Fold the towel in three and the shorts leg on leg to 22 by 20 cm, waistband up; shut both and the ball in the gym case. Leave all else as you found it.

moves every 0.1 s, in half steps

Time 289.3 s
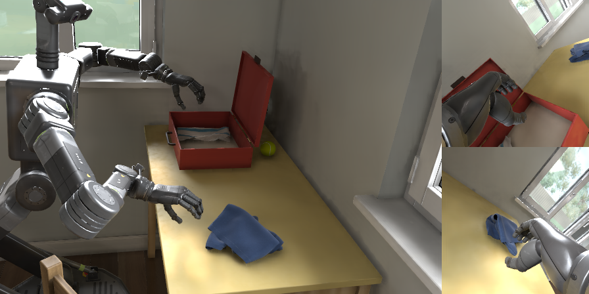C525 R491682524554584498584446498050t515514624i521579625m504579625r488580622l473582609e440630448 L482639648547587483420550533060t515491624i521416625m504416625r487416621l472414610e373613704

R512520508499510489500 L492492439492518487500
R510522507499510489500 L492494441492518487500
R511518506499510489500 L491496443492518487500
R511516506501508492500 L492496447493518489500
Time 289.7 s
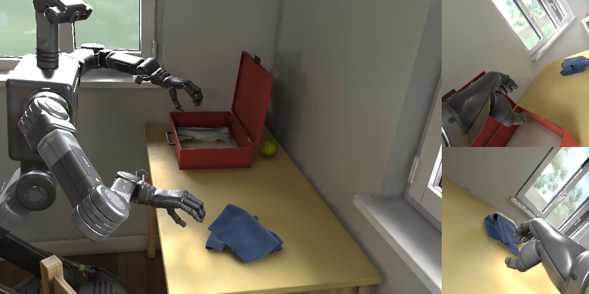C525 R493686525559580495580440493050t515514624i521579625m504579625r488580622l473582609e444636454 L481638636552581472429559539060t515491624i521416625m504416625r487416621l472414610e375614704

R509516505500506494500 L492496451493516489500
R509514505500506494500 L493498456494514492500
R508512502498506493500 L494498460494512492500e513500500
R508510502 L496498465496510492500e513502500
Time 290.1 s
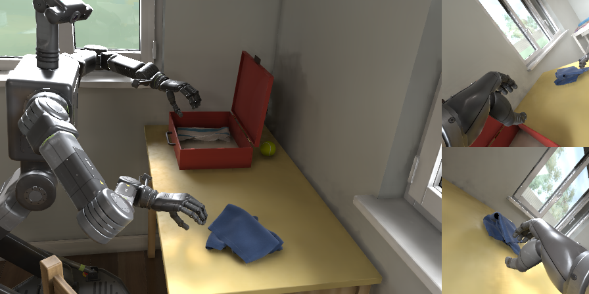C525 R495688526563578492577437490050t515514624i521579625m504579625r488580622l473582609e446640457 L479637627553577464437564543060t515491624i521416625m504416625r487416621l472414610e377616704

R506508502499502496500 L496498472496508494500
R504506501 L495500475495506496500
R502502501501502498500 L496498486497504497500
hold
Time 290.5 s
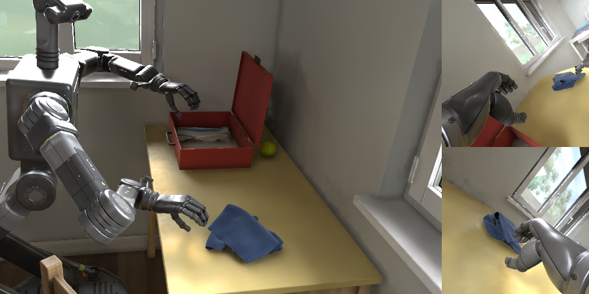C525 R496690526564577491576436489050t515514624i521579625m504579625r488580622l473582609e447642459 L479637623554574460440567544060t515491624i521416625m504416625r487416621l472414610e379617703

R500498500 L500498500
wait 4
R501500498
hold
hold
R499498497
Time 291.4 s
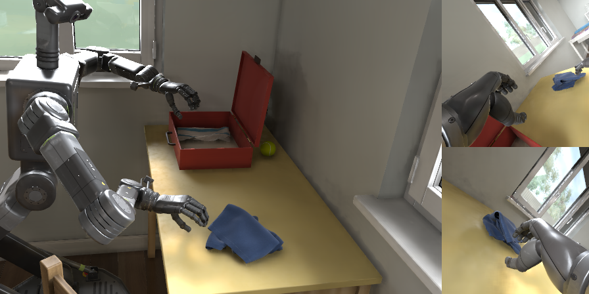C525 R496690526564577491576436489050t515514624i521579625m504579625r488580622l473582609e447642459 L479637623554574460440567544060t515491624i521416625m504416625r487416621l472414610e379617703

hold
hold
R504498499
R511500499
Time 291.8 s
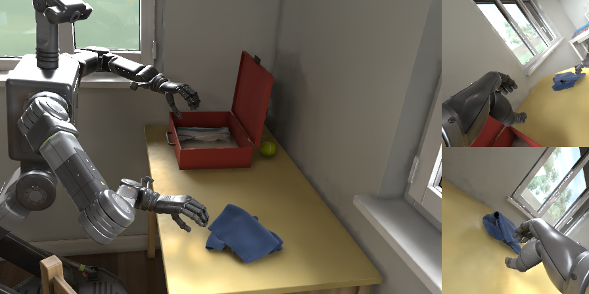C525 R497690526564577491576436489050t515514624i521579625m504579625r488580622l473582609e447642458 L479637623554574460440567544060t515491624i521416625m504416625r487416621l472414610e379617703

R519500500
R523500499
R526500498
R527500496e510490503
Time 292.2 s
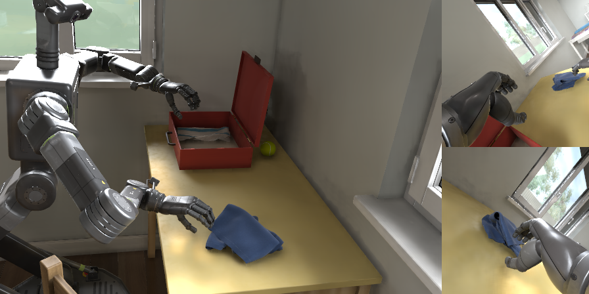C525 R501690525564577491576436489050t515514624i521579625m504579625r488580622l473582609e447641459 L479637623554574460440567544060t515491624i521416625m504416625r487416621l472414610e379617703

R527500496
R526500498
R526500498
R523500499
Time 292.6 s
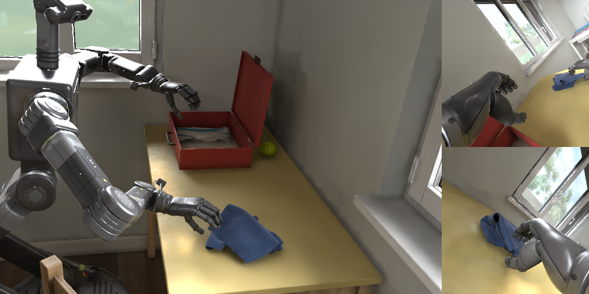C525 R506690525564577491576436489050t515514624i521579625m504579625r488580622l473582609e449640459 L479637623554574460440567544060t515491624i521416625m504416625r487416621l472414610e379617703

R520500498
R515500499
R509498499
hold
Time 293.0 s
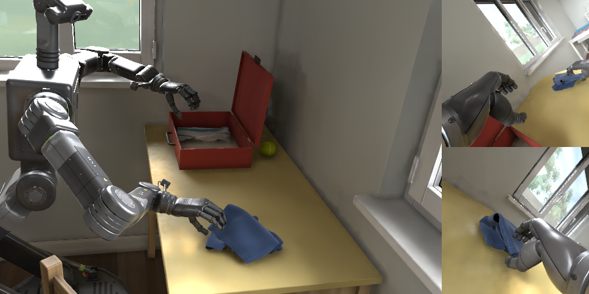C525 R510691525564577491576436489050t515514624i521579625m504579625r488580622l473582609e449639459 L479637623554574460440567544060t515491624i521416625m504416625r487416621l472414610e379617703

hold
Rt500503500i500497500m500498500r500497500l500498500
Rt500505500i500495500m500495500r500495500l500496500
Rt500505500i500495500r500495500
Rt500504500i500495500m500495500r500495500l500496500
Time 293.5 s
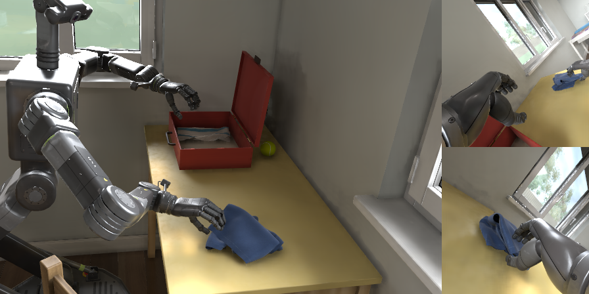C525 R510691525564577491576436489040t515519624i521574625m504575625r488575622l473579609e449639460 L479637623554574460440567544060t515491624i521416625m504416625r487416621l472414610e379617703

Rt500504500i500495500m500495500r500495500l500496500
Ri500495500m500495500r500495500l500496500
Rt500504500i500495500m500495500r500495500l500496500
Rt500504500i500495500m500495500r500495500l500496500
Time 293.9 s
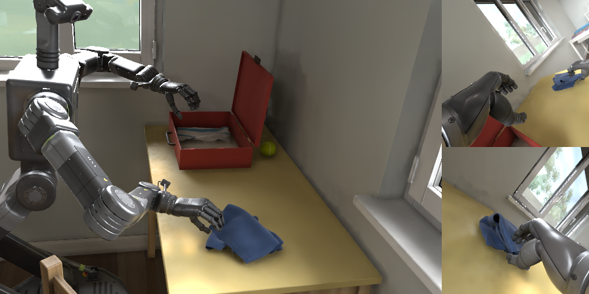C525 R510691525564577491576436489030t515523624i521567625m504568625r488569622l472573609e449639459 L479637623554574460440567544060t515491624i521416625m504416625r487416621l472414610e379617703

Rt500504500i500495500m500495500r500495500l500495500
Rt500504500i500495500m500495500r500495500l500495500
Rt500504500i500495500m500495500r500495500l500495500
Rt500504500i500495500m500495500r500495500l500495500
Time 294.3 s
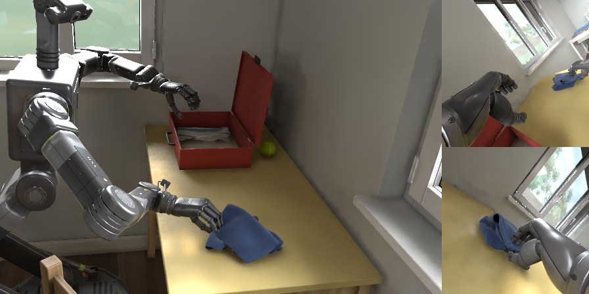C525 R510691525564577491576436489019t516528624i521561626m504562625r488562622l472567609e449639459 L479637623554574460440567544060t515491624i521416625m504416625r487416621l472414610e379617703

Rt500505500i500495500m500495500r500495500l500494500
Rt499505500i500494500m500495500r500495500l500494500
Rt499505500i500494500m500495500r500494500l500494500
Rt500505500i500494500m500495500r500494500l500494500
